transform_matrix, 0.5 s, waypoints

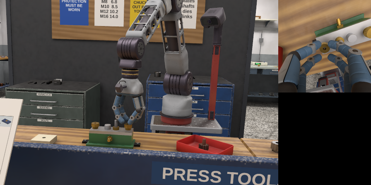R 770 -196 98, 1 -1 -100, -31 -95 0, 14, tips 18 -14 147, 18 15 146, -18 15 147, -18 -15 147. Camera 1750 -81 363, -98 -8 -17, -9 100 3
matrix: 0.950 -0.312 0.006 0.770 -0.312 -0.950 -0.005 -0.196 0.007 0.003 -1.000 0.098; gripper: 0.014; thumb: 0.018 -0.014 0.147; index: 0.018 0.015 0.146; middle: -0.018 0.015 0.147; ring: -0.018 -0.015 0.147

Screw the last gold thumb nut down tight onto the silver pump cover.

matrix: 0.664 0.747 0.004 0.771 0.747 -0.664 -0.001 -0.196 0.002 0.004 -1.000 0.098; thumb: 0.018 -0.015 0.147; ring: -0.018 -0.016 0.147
